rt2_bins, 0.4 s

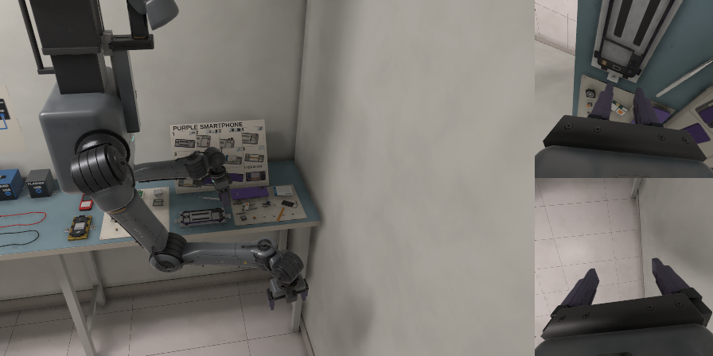R 515 -317 56, 11 24 -97, 99 5 13, 94. L 387 220 58, 16 -6 -99, -17 98 -8, 37. Base. Camera 239 -1137 1106, 19 80 -56, 98 -21 3

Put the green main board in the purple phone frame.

0 128 128 128 128 128 128 0 158 132 129 95 154 222 155 128 128 128
